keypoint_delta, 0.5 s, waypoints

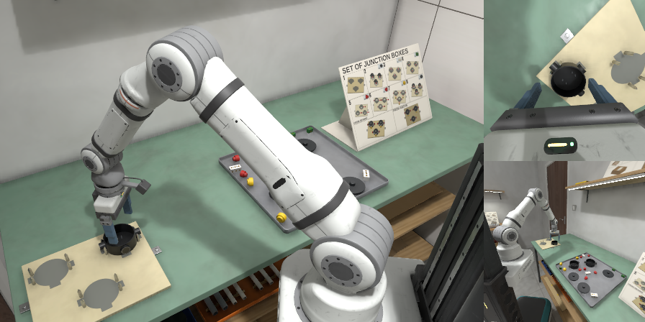R -312 747 716, 0 100 1, -12 1 -99, 95. Base. Camera 824, 0 60 80, 100 0 0

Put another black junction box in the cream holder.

R644482620538500493461499507 B500500500
